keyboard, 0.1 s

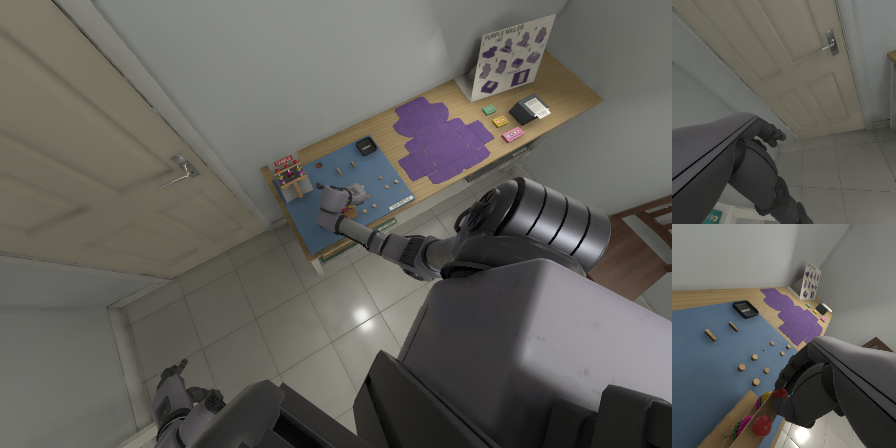R 58 878 392, -1 100 0, 75 0 66, 10, tips 13 35 124, 21 58 124, 5 61 125, -12 43 56, -28 40 50. L -347 695 -182, 0 100 0, 86 0 -51, 96, tips 15 12 123, 26 -105 124, 5 -106 125, -16 -106 122, -40 -102 103. Base. Camera 1861, 0 95 32, 100 0 0

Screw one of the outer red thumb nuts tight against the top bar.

R> e9 x10
